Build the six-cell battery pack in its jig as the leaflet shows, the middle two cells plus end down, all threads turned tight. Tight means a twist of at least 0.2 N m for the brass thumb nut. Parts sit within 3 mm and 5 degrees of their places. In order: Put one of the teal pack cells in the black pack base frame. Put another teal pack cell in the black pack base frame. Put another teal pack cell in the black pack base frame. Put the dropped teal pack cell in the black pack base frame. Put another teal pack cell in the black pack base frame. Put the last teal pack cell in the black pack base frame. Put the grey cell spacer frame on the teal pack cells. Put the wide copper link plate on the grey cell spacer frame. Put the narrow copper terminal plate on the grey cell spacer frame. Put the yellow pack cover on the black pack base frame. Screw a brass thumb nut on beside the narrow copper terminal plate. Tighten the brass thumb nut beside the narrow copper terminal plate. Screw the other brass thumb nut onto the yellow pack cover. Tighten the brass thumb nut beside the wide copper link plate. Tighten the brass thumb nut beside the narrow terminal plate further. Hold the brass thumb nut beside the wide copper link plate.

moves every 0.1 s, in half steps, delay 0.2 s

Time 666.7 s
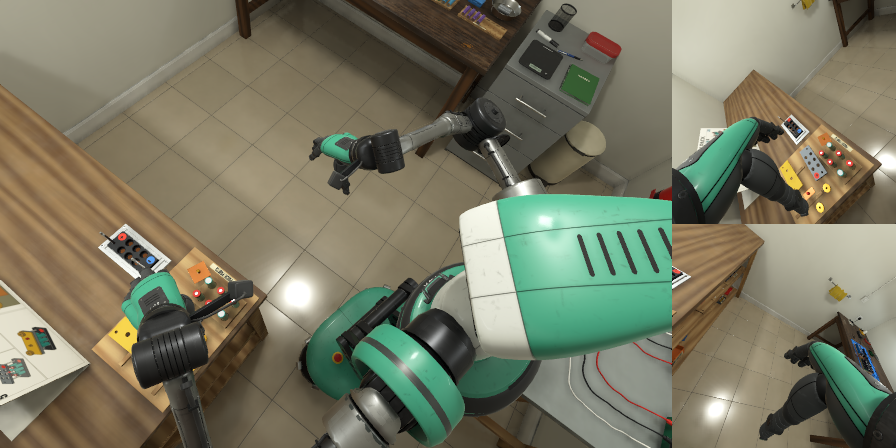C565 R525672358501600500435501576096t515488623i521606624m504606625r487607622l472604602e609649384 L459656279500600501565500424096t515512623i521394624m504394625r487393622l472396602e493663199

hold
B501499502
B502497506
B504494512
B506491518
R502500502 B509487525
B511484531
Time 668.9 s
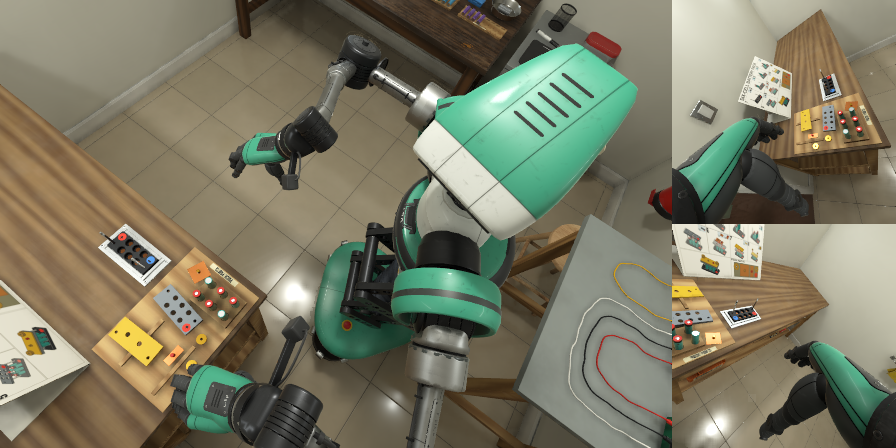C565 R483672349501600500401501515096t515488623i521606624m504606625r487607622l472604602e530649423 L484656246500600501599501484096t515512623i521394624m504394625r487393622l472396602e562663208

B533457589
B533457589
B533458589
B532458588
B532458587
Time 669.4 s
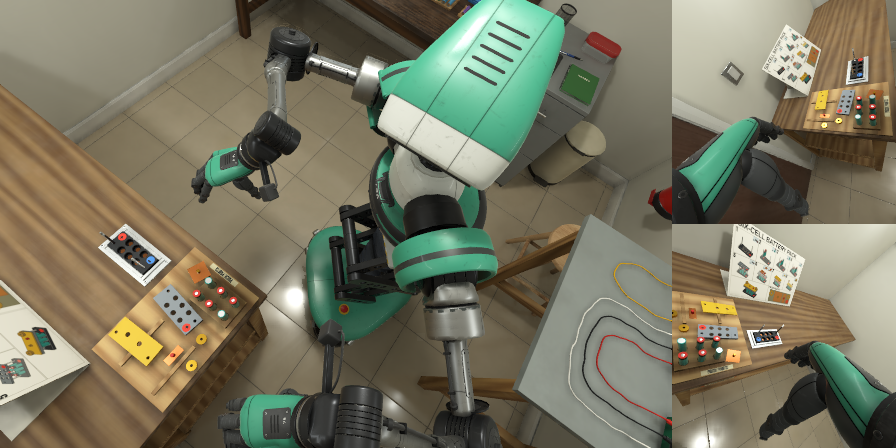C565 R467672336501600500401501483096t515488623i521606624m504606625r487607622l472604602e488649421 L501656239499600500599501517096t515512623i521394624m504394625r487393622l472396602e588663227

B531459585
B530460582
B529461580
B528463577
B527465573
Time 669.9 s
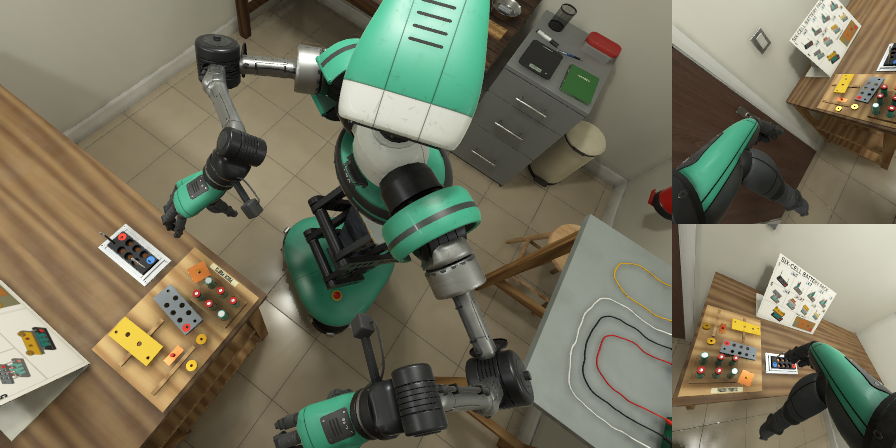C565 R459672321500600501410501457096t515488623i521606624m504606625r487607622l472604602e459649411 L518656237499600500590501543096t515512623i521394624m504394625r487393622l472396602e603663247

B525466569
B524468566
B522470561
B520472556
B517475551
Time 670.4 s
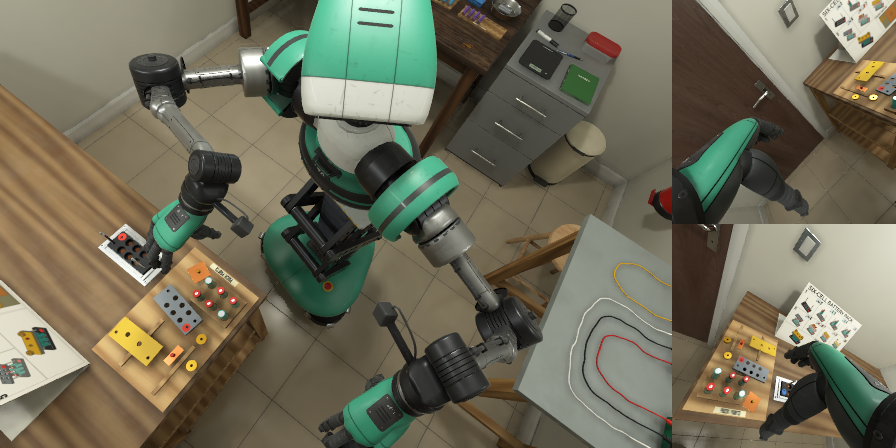C565 R454672304500600501425501434096t515488623i521606624m504606625r487607622l472604602e427649388 L534656240499600500575501566096t515512623i521394624m504394625r487393622l472396602e614663275

B516478545
B514480539
B512483534
B509486528
B507489522
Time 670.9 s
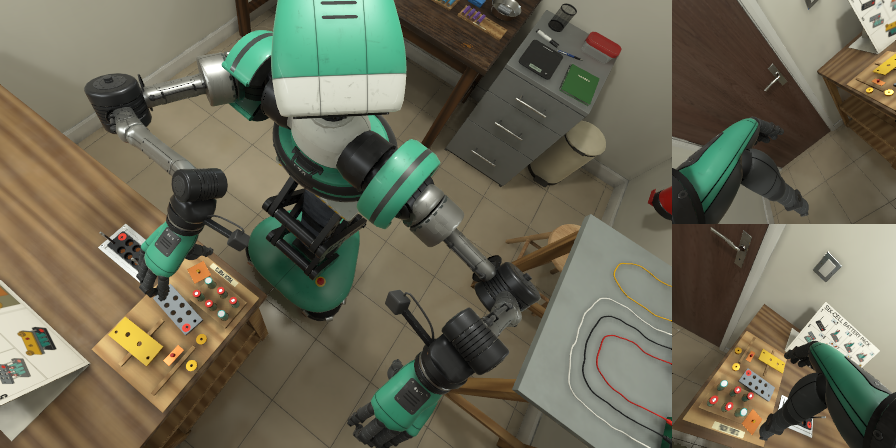C565 R453672295500600501436501423096t515488623i521606624m504606625r487607622l472604602e415649375 L542656243499600500564500577096t515512623i521394624m504394625r487393622l472396602e616663289

B505492515
B503496509
hold
hold
hold
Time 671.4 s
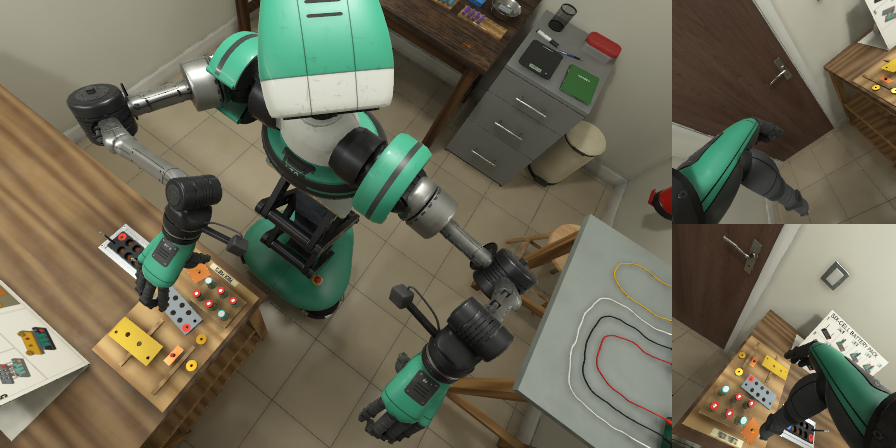C565 R454672291500600501441501420096t515488623i521606624m504606625r487607622l472604602e410649367 L545656245499600500559500580096t515512623i521394624m504394625r487393622l472396602e616663296

hold
hold
hold
hold
hold
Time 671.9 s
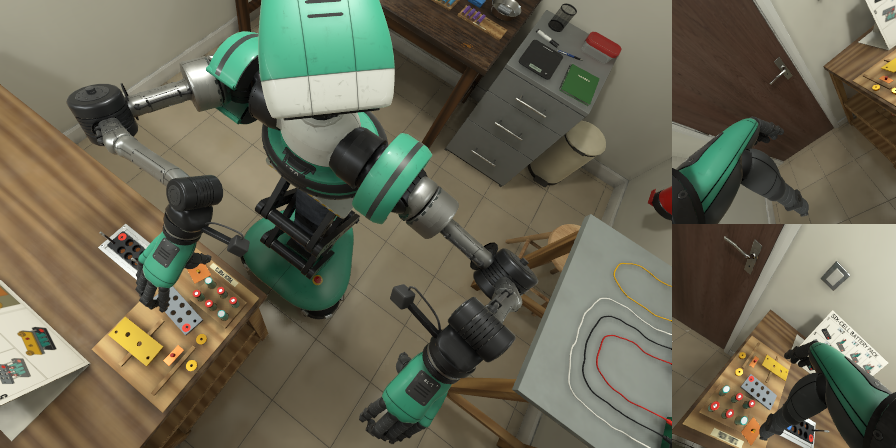C565 R454672291500600501441501420096t515488623i521606624m504606625r487607622l472604602e410649367 L546656245499600500559500580096t515512623i521394624m504394625r487393622l472396602e616663296

hold
Ri498500500m500487500r500495501
Ri496500500m500461491r500472499l501485506
Ri495500500m501443468r501440477l505454502
Rm502453453r502441452l507436478
Ri498500500m502476459r505465447l506452454
Rr502491467l504480458
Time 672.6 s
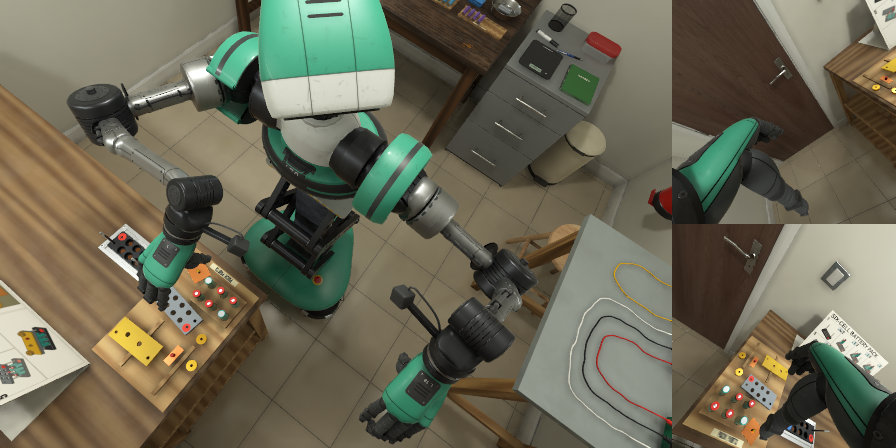C565 R454672291500600501441501420083t515488623i518606624m504567616r485575619l473586609e410649367 L546656245499600500559500580096t515512623i521394624m504394625r487393622l472396602e616663296

Rl501499479
Rr500500497l500502494
R500504502500504500500t500504501i499496501l501501496
R497516504500510500500t500510501i499490501e499486504
R493534507500520500500t500511501i500489501e497480508
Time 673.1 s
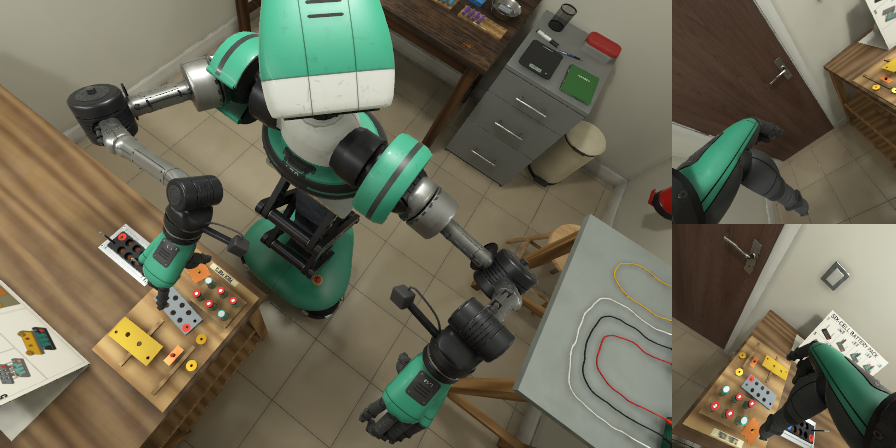C565 R454672291500600501440501420072t515488623i516605624m506543575r490540567l478539562e410649367 L546656245499600500559500580096t515512623i521394624m504394625r487393622l472396602e616663296

R488556510498534500500t500513500i500487500e499478506
R486578514500540500500t500512500i500487500e502486500
R483594516500540500500t500513500i500487500e503502496
R486604514500538500500t500514500i500487500e504526490
R491606509500534500500t500512500i500488500e509522483
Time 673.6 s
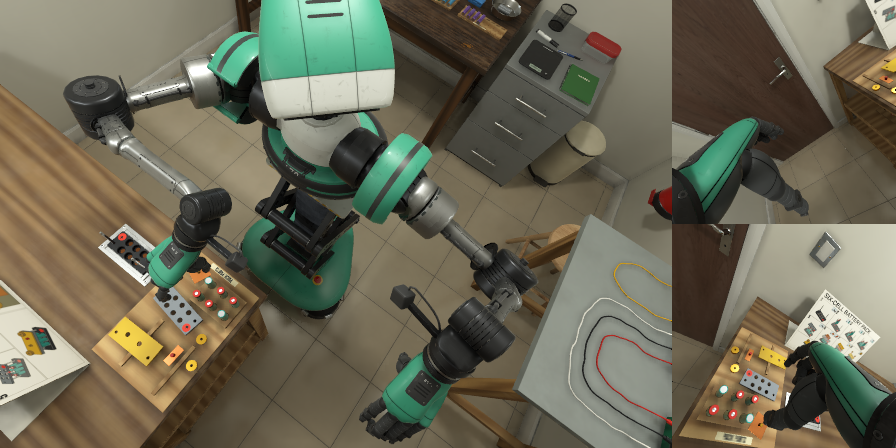C565 R452684293500600500424500435047t515504624i515588625m506543575r490540567l479539559e409646369 L546656245499600500559500580096t515512623i521394624m504394625r487393622l472396602e616663296

R493592505500528500500t500510500i500488500e511514482
R497570504500520500500t500509500i500495500
R500542502500512500500t500508500i500495500
R500518500t500503499i500494499m500500499r500500499
Rt500499500i500499500m500501500
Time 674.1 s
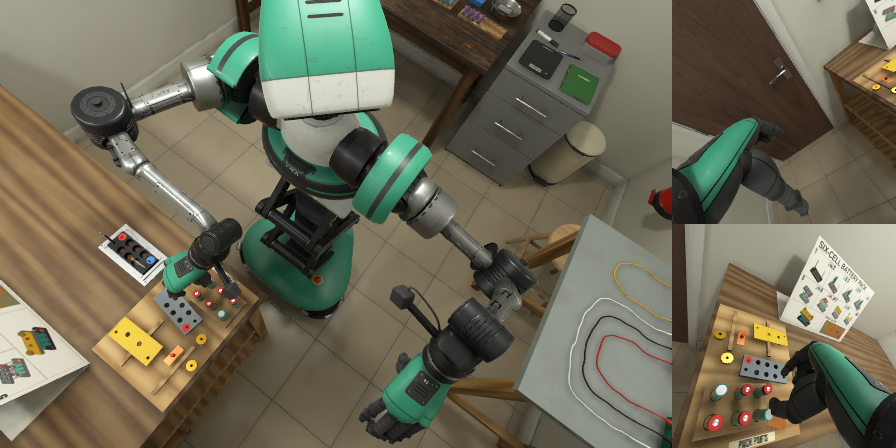C565 R449708295500600500409500458021t515521624i515570625m506543575r490540567l479539559e411651365 L546656245499600500559500580096t515512623i521394624m504394625r487393622l472396602e616663296

Rt500501500i500499500m500501500
Rt501513497i502489497m500500498r500501498l500500499
R500504500t500503500i500499500m500499500r500501500l500499500
R500514500t501508498i501492498m500500499r500500499l500500499
R500524500502498500500t499495502i498506502m500500501r500500501l500500501
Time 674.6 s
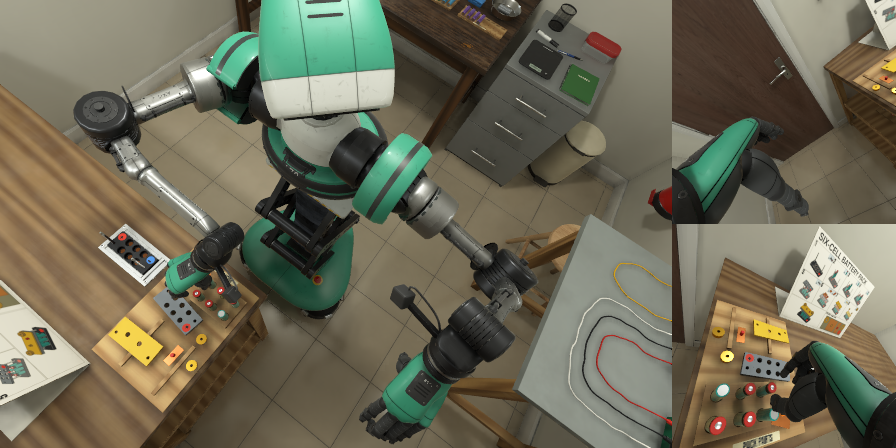C565 R449711295500600500408500460013t515527624i516566625m506544574r490540565l479539559e412652364 L546656245499600500559500580096t515512623i521394624m504394625r487393622l472396602e616663296

R500530500i499504501
R500528498
R500524500
R500516500t500499500
hold
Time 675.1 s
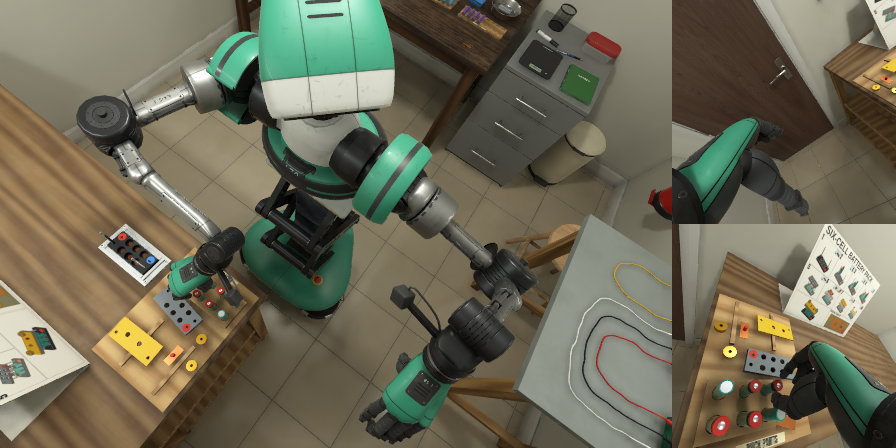C565 R450717295500600501409500459013t515527625i515567625m507544574r490540566l479539560e412655364 L546656245499600500559500580096t515512623i521394624m504394625r487393622l472396602e616663296

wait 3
Rt500502500i500499500
Rt500506500i500496500
hold
Rt500505500i500496500
Rt500505500i500495500
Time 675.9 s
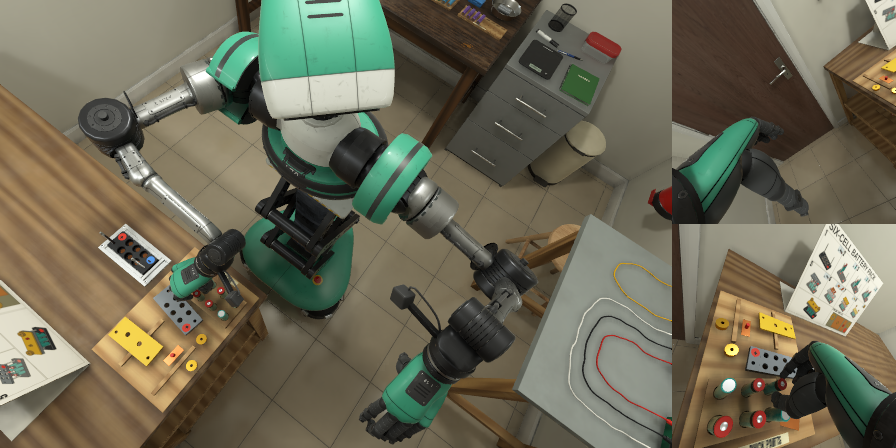C565 R449719295500600501409500459008t515531625i515564625m507544574r490540566l479539560e412655364 L546656245499600500559500580096t515512623i521394624m504394625r487393622l472396602e616663296

Rt500505500i500497500
Rt501506498i501494498l500500499
Rt501513495i502486495m500500497r500500497l500500497
Rt502520492i504479492l501500497
R500486500m500500497
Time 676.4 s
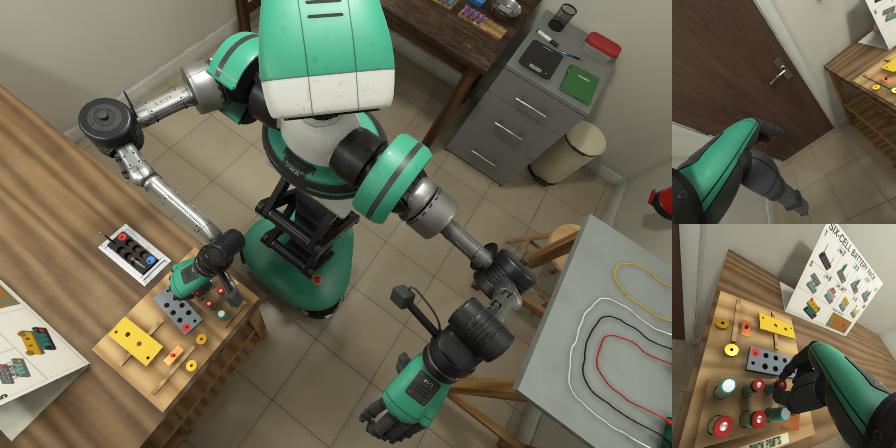C565 R449719295500600501409500459004t515534624i515562625m507544573r490540565l479539559e412655364 L546656245499600500559500580096t515512623i521394624m504394625r487393622l472396602e616663296

R500468502t502520492i504480492m500500497r500500497l501501498
R500440502m500500497l500500498
R500418502i502480492m500500497r500500497l500500498e497454508
R488404510m500500497r500500497l500500498e493430521
R472404522
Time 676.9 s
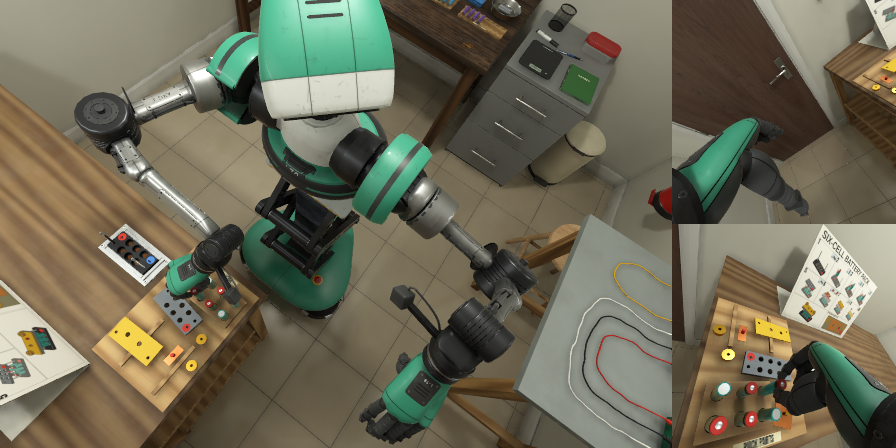C565 R449710295500600501409500459002t515535624i518561625m507544569r491540561l479540555e412652364 L546656245499600500559500580096t515512623i521394624m504394625r487393622l472396602e616663296

R448426536t503520493m500500497r500501497l500501498
R427456551
R413480561
R411496565m500501498r499501499l500501498
R411502565
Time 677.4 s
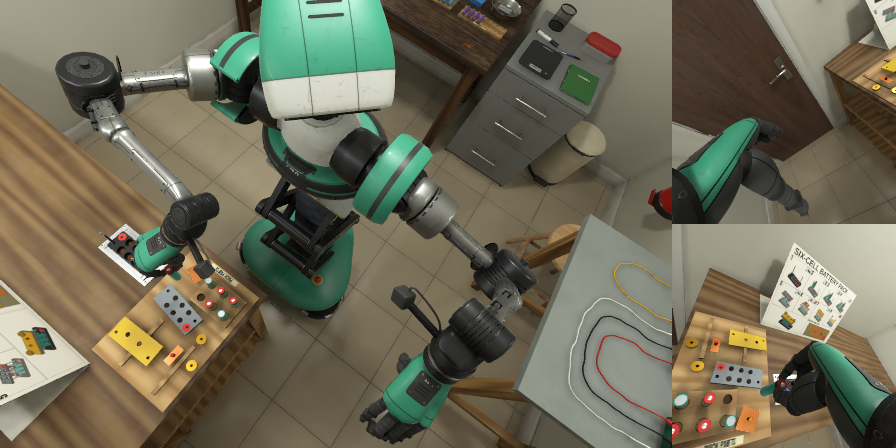C565 R435692305500600501409500459003t515535624i516561625m507544565r491541557l479541552e403641382 L546656245499600500559500580096t515512623i521394624m504394625r487393622l472396602e616663296

R411504563
R418512558r500501499
R427526551
R452534535
R477536517500502500500
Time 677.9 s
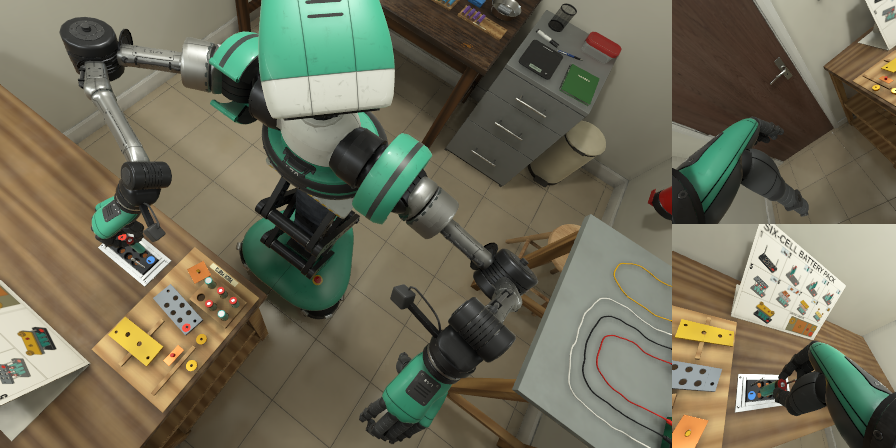C565 R413695321500600501409501459003t515535624i516561625m507545563r490542556l478541551e398646408 L546656245499600500559500580096t515512623i521394624m504394625r487393622l472396602e616663296

R495526503
hold
hold
hold
R498518500502500500500
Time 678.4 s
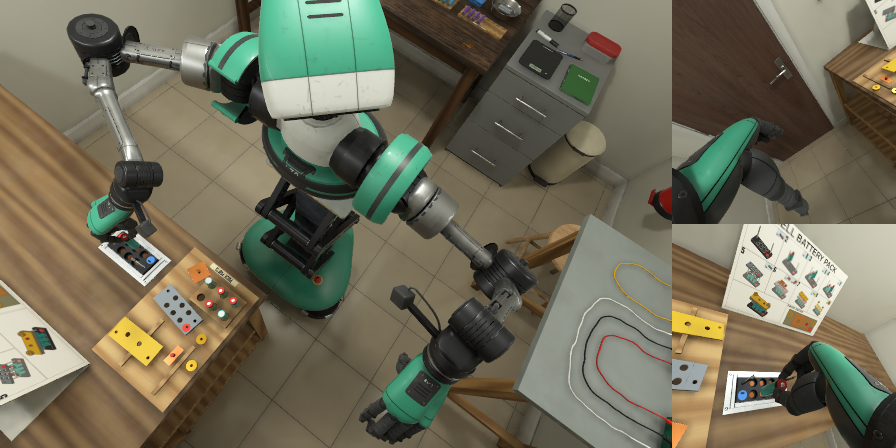C565 R410700323500600501409501460003t515535624i516561625m507545563r490543556l478541551e398648411 L546656245499600500559500580096t515512623i521394624m504394625r487393622l472396602e616663296

R498538498502500502500t504520492
R498558498
R498564498500500502500
R500556498500500502500e500512488
R500540500
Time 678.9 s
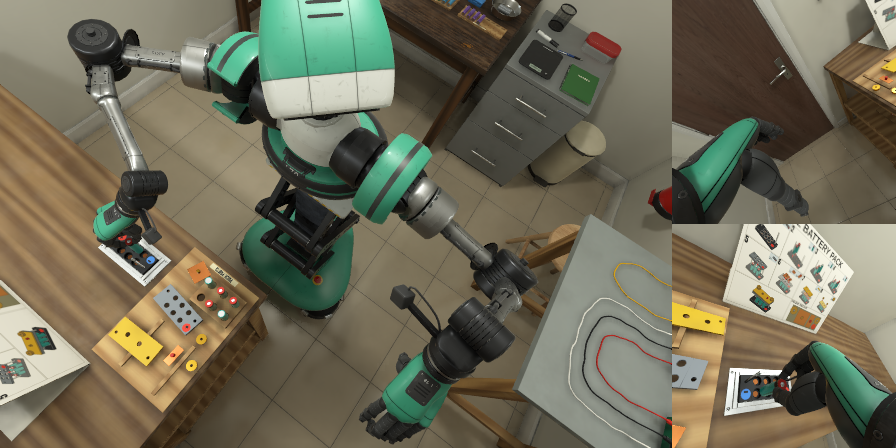C565 R409709322499600502409500460003t516535624i516561625m507545563r490543556l478541551e397650410 L546656245499600500559500580096t515512623i521394624m504394625r487393622l472396602e616663296

R500528500
R500524502
R500516500
R500504500
hold
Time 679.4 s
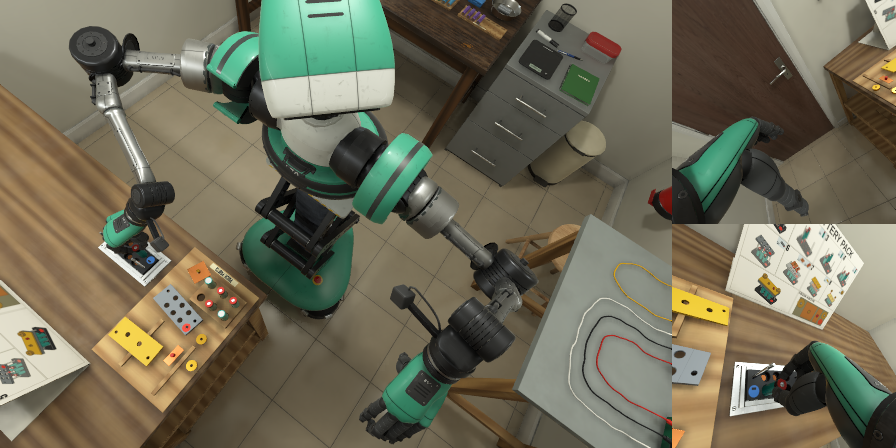C565 R409718322498600502409499460003t517535624i516561625m507545563r490543556l478541551e397653408 L546656245499600500559500580096t515512623i521394624m504394625r487393622l472396602e616663296

hold
Rt501515495i502485495
Rt500505499i500495499
Rt500499500i500501500
Rt500499500i500501500
R500502500t500498500i500502500
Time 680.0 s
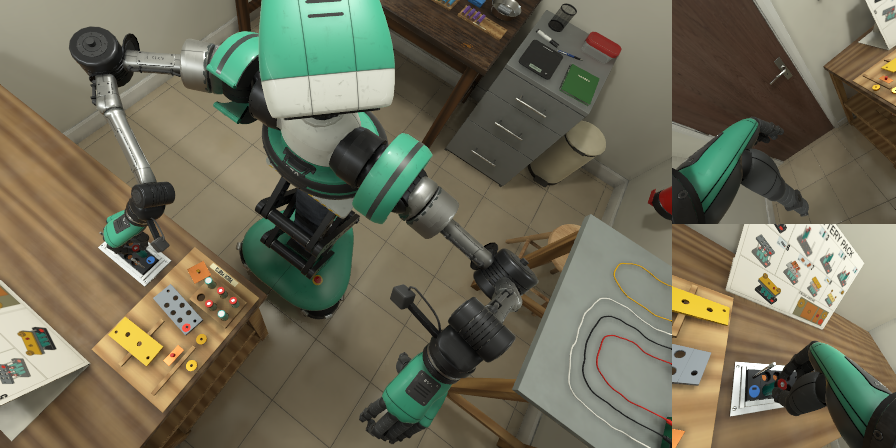C565 R409718322498600502409499460006t517533624i516563626m507545563r490543556l478541551e397653408 L546656245499600500559500580096t515512623i521394624m504394625r487393622l472396602e616663296

Rt500498500i500502500
Rt500497500i500503500
Rt500497500m500500501
Rt500497500i500501500m500499505r500498503l501498503
Rt499497500m500500506r500498506l500498505
R500496500i499500500m500500506r500499505
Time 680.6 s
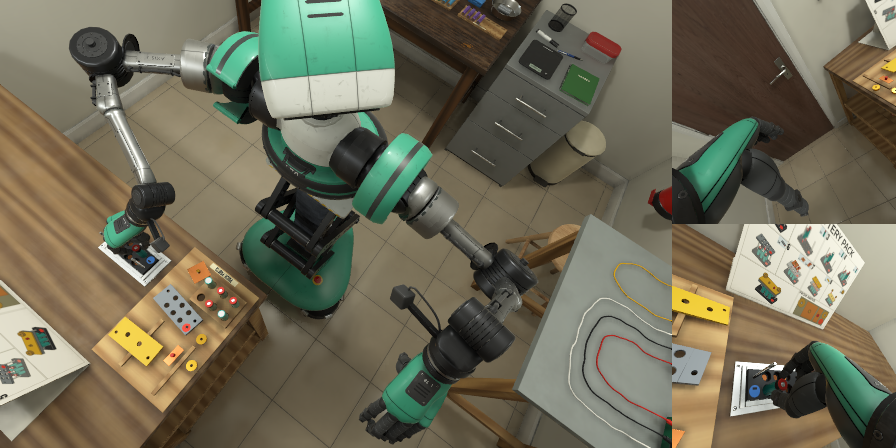C565 R409719322498600502409499460010t516530624i516566625m507545563r490543556l478541551e397653408 L546656245499600500559500580096t515512623i521394624m504394625r487393622l472396602e616663296

R500482500m500500502r500500503
R502462500m499500502r500500502l501500502
R507436495500502500500m499500502r500500502
R518420489500504500500r500500502
R545436469500508500500m500500502r500500502l500500502
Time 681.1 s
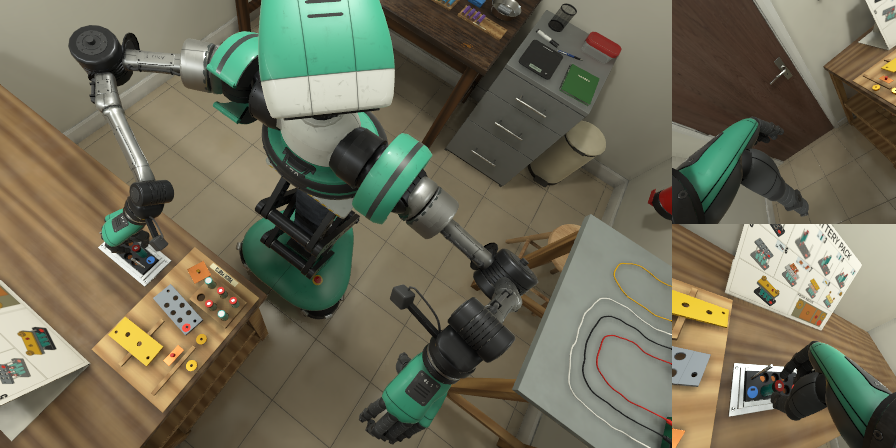C565 R410714322499600502408499460013t516527624i515567626m506544570r490541562l479539556e397651408 L546656245499600500559500580096t515512623i521394624m504394625r487393622l472396602e616663296

R573464449500510500500m500500502r500500502
R589488435502512498500m500500502r500500502l500500502e519482380
R594500434500512498500m500500502
R593506436500514500500e541482381
R593506438500514500500e557464384
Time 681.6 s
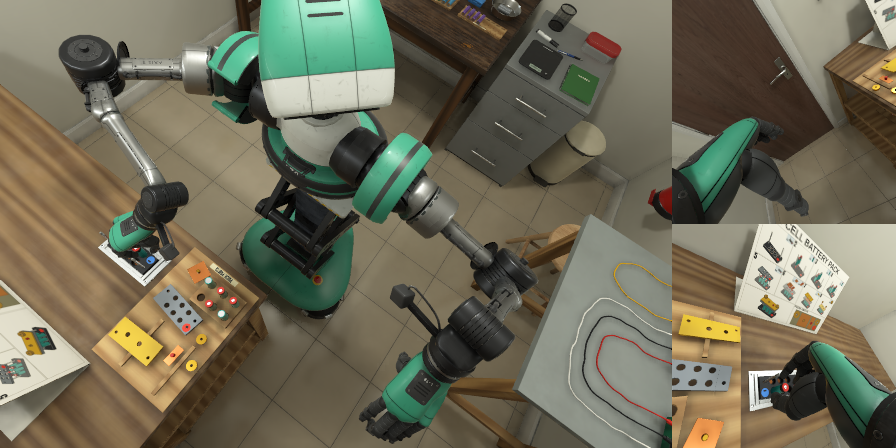C565 R423702313499600502406500466013t516527624i515567626m506544573r490541565l479539559e400647391 L546656245500600500559500580096t515512623i521394624m504394625r487393622l472396602e616663296

R593504436498514500500m500500501e570448392
R591506436498514498500e576458403
R584518443498512498500e575490413
R571528451498508500500
R543540470500506500500
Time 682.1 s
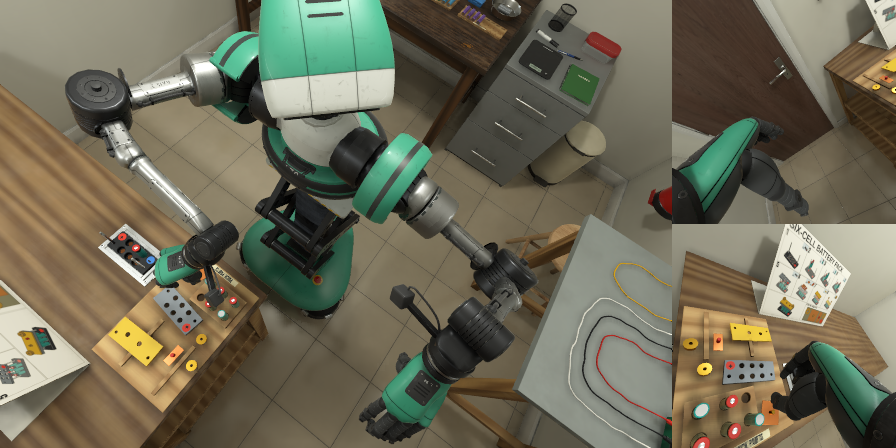C565 R450704295500600501402500480013t516527624i515567626m506544574r490541566l479539559e420638358 L546656245499600500559500580096t515512623i521394624m504394625r487393622l472396602e616663296

R518536487
R502524498
hold
hold
hold
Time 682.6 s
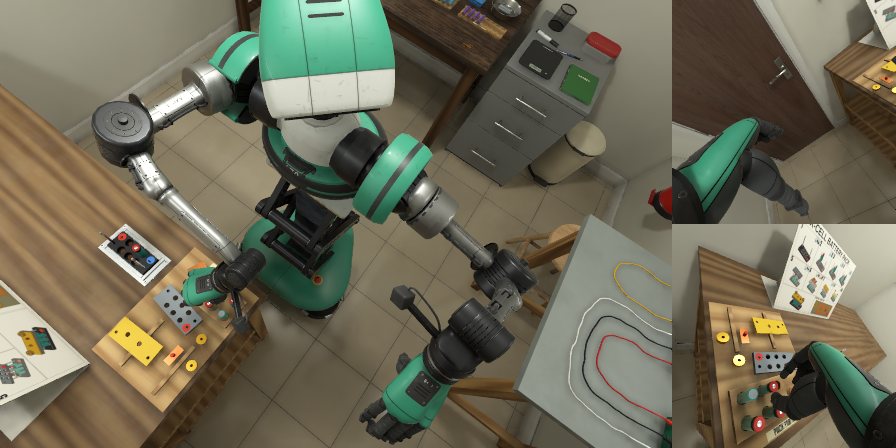C565 R458712289499600502401500484013t516527624i515567626m506544574r490541566l479539559e426642351 L546656245499600500559500580096t515512623i521394624m504394625r487393622l472396602e616663296

R500514500
R498530498498502498500
R498534500
R498526500
hold
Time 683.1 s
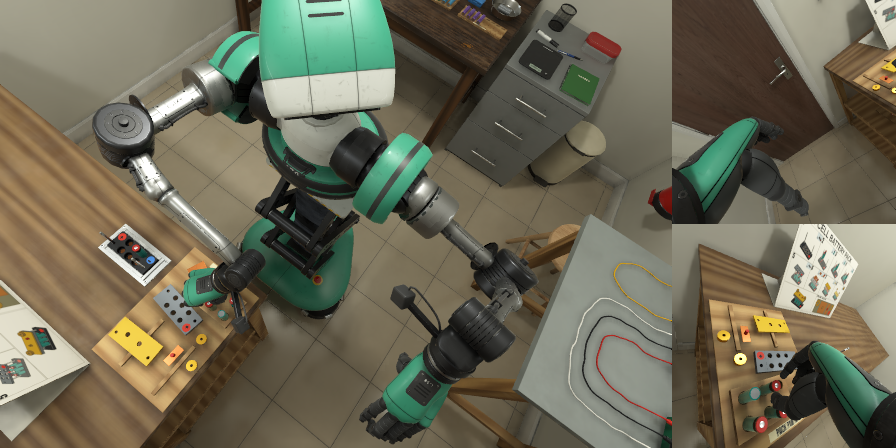C565 R458715289500600501401500484013t516527624i515567626m506544574r490541566l479539559e425644351 L546656245499600500559500580096t515512623i521394624m504394625r487393622l472396602e616663296

hold
hold
R500500500
Rt499502500i500497500
Rt499504500i500494500
hold
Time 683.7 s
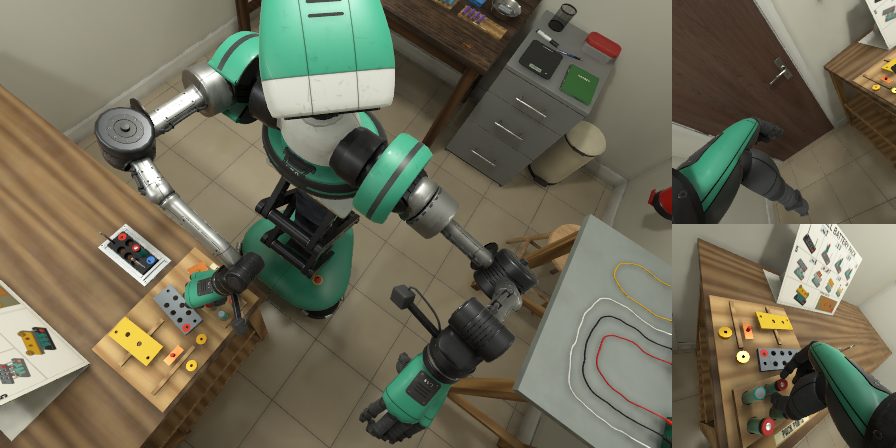C565 R457718289501600501401501485013t516527624i515567626m506544574r490541566l479539559e425646351 L546656245499600500559500580096t515512623i521394624m504394625r487393622l472396602e616663296

Rt500504500i501494500
Rt500504500i501494500
Rt501502500i501496499
Rt501509497i501490496m500500498r500500498l500500499
Rt502516494i503484493m500500497r500500497l501500497
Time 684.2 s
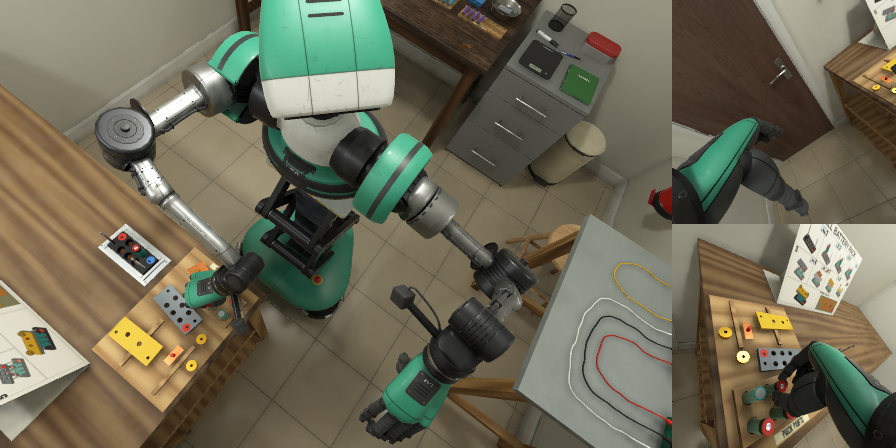C565 R457718289501600501401501484006t515531625i516560626m506544574r490541566l479539559e425646351 L546656245499600500559500580096t515512623i521394624m504394625r487393622l472396602e616663296

R500498502t502519493i503482493
R500482502t502520493i503482493m500500497r500500497
R500462500m500500497r500500497l500500498
R500436500i503481493m500500497l500500498
R498416502t502520493m500500497r500500497l500501498
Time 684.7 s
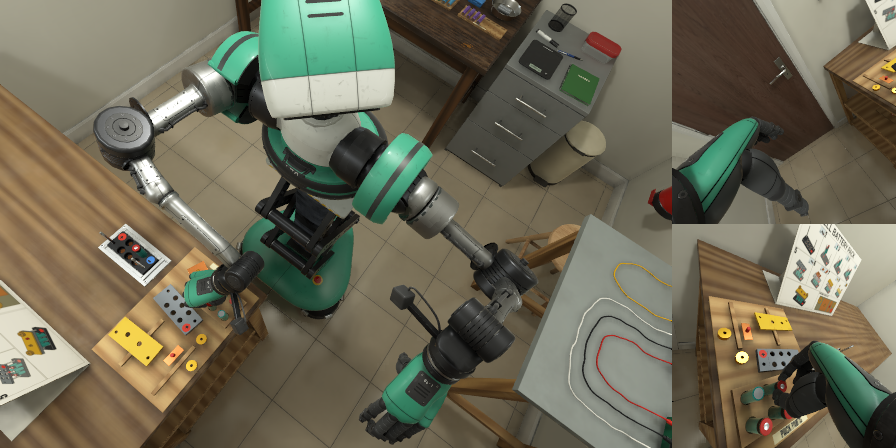C565 R457716289501600501401501484004t515532624i516559625m506544571r490541562l479539556e425645351 L546656245499600500559500580096t515512623i521394624m504394625r487393622l472396602e616663296

R484404512502502500500i503480492m500500497l500501498
R466408521i504480492m500500497r500501497l500501498e482444538
R440430533500502500500m500500497l500501498e472426560
R420456544500504500500e464436573
R409478552t503520493m500500497r499501498l500501499e455466578
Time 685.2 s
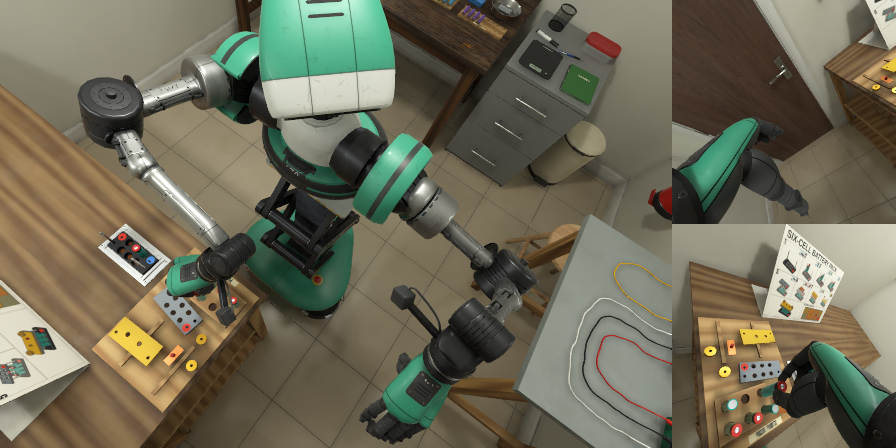C565 R453695292500600501401501485004t515532624i517559626m506544566r490541558l479540553e422634356 L546656245499600500559500580096t515512623i521394624m504394625r487393622l472396602e616663296

R406496554502504500500
R404504554502506500500t506519493i499480491m500501498l500501499
R404504554502506500500
R404504554502504500500t507519493r500501500
R407506552502504500500
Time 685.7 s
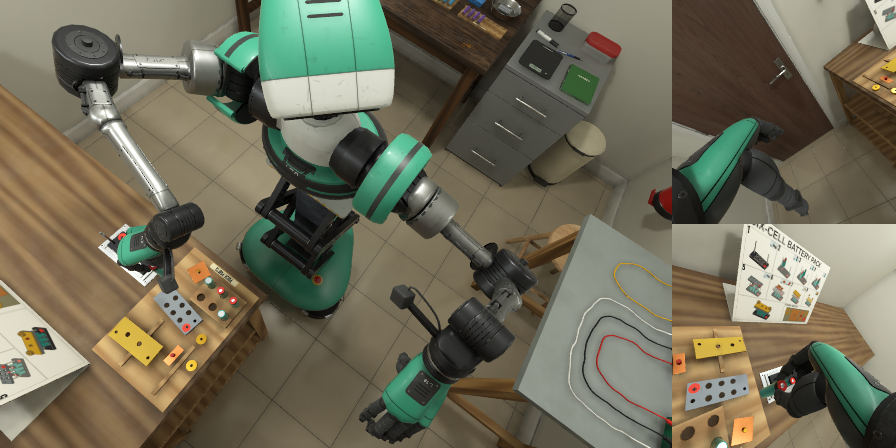C565 R426692306501600501401501490004t514532624i516559625m506545563r490542556l478542551e408627381 L546656245499600500559500580096t515512623i521394624m504394625r487393622l472396602e616663296

R415516547502504500500
R427528541500504500500
R455536525
R482536511500502502500t501520493i504481492
R498522500
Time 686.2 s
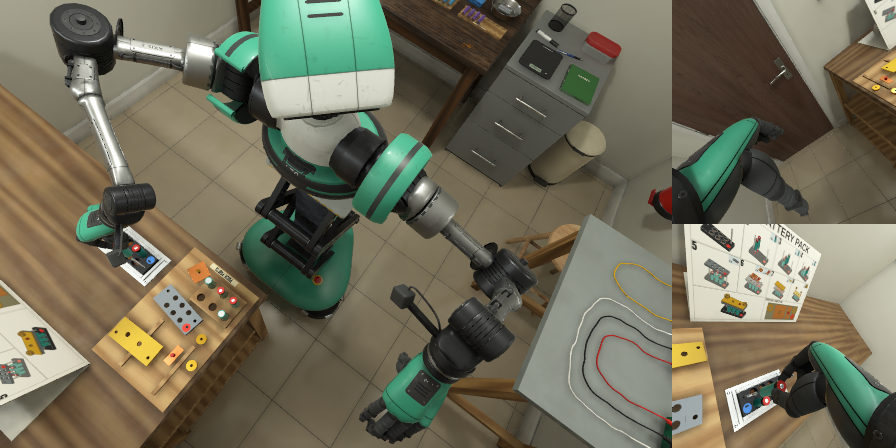C565 R406696317502600502400502493004t518532624i516559625m506545562r490543556l478542551e402632396 L546656245499600500559500580096t515512623i521394624m504394625r487393622l472396602e616663296

hold
R500498500
Ri500480491
hold
R500500500
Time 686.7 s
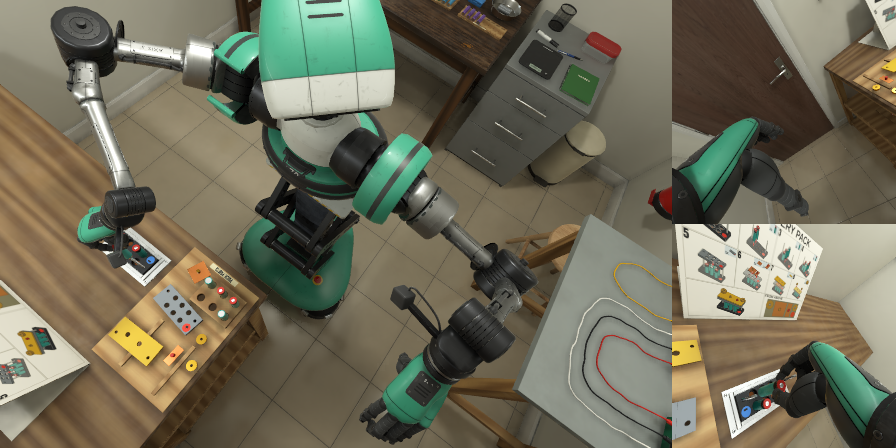C565 R406700317501600502400501493004t516533624i520558626m506545562r490543556l478542551e401634397 L546656245499600500559500580096t515512623i521394624m504394625r487393622l472396602e616663296

R498508500502500500500
R498526498506500503500t505520493e503500482
R496544497507500505500e502506476
R496560497e500518476
R498562500502500502500e499520480
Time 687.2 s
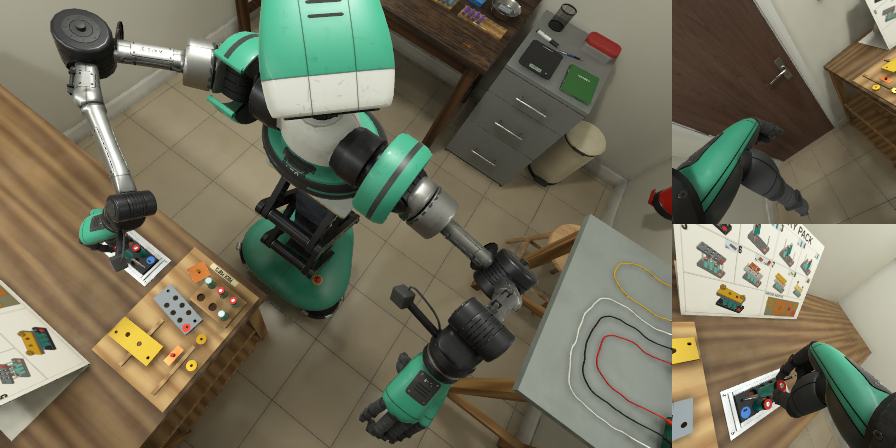C565 R405704317499600504400500493004t516533624i520558626m506545562r490543556l478542551e401634395 L546656245499600500559500580096t515512623i521394624m504394625r487393622l472396602e616663296

R500548502
R500532500500500500500
R502526500t505520493
R502520500
hold
